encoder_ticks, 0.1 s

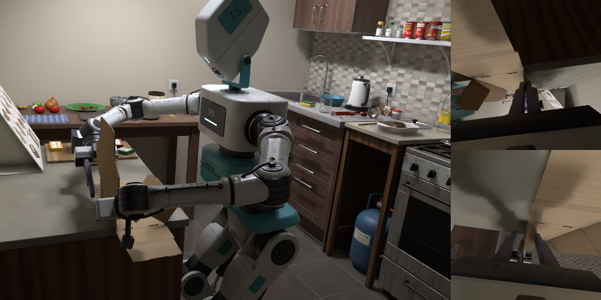R joints 78 33 -87 87 127 -45 121, 505 52 889, -1 85 -53, -100 -1 0, 49. L joints 75 61 -82 78 143 -73 93, 501 220 891, -1 -85 -53, 100 0 -1, 6. Torso joints 279. Base. Camera 697 1237 1385, -43 -86 -28, -90 42 9
2939,2428,1059,3035,3497,1538,3427,49,2902,2745,1114,2931,3674,1215,3110,6,279,0,0,2048

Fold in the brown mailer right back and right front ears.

2938,2427,1060,3032,3497,1538,3425,56,2902,2746,1113,2933,3670,1220,3110,0,279,0,0,2048
